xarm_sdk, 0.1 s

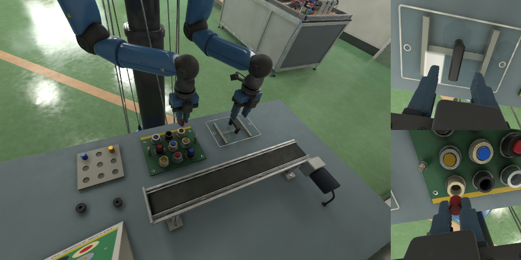R 299 88 108, 0 0 -100, 13 -99 0, 17. L 314 328 112, -1 1 -100, 13 -99 -1, 46. Base. Camera 754 -46 614, -59 26 -76, 26 96 12
right.set_servo_cartesian([298.9, 87.7, 107.9, -179.9, -0.1, 7.6])
right.set_gripper_position(151)
left.set_servo_cartesian([314.3, 328.1, 111.6, -179.7, 0.3, 7.4])
left.set_gripper_position(420)
base.move(0.0, 0.0, 0.0)

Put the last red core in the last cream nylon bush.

right.set_servo_cartesian([300.4, 87.0, 85.6, -180.0, -0.1, 7.6])
right.set_gripper_position(0)
left.set_servo_cartesian([314.4, 328.4, 111.5, -179.7, 0.3, 7.4])
base.move(-0.1, 0.1, 0.0)
